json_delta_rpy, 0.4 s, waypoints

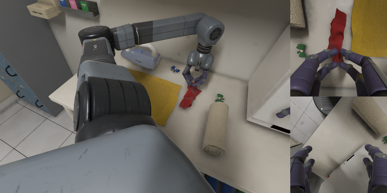R 608 105 198, 0 0 -100, 0 100 0, 151, tips 22 -87 176, 22 87 176, -22 87 176, -22 -87 176. L 493 532 74, -1 0 -100, -73 68 0, 3, tips 22 12 176, 22 -11 176, -22 -12 176, -22 11 176. Head 71 49. Camera 75 74 602, 21 62 -75, 95 -32 0

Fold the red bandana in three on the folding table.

{"right": {"position": {"x": 0.0, "y": -0.1, "z": -0.3}}, "left": {"position": {"x": 2.6, "y": 2.5, "z": -44.5}, "rotation": {"roll": 0.1, "pitch": -0.2, "yaw": 0.0}, "index": {"index_x": 0.0, "index_y": -0.3, "index_z": 0.1}, "middle": {"middle_x": 0.0, "middle_y": -0.1, "middle_z": 0.0}, "ring": {"ring_x": 0.0, "ring_y": 0.4, "ring_z": 0.1}}}
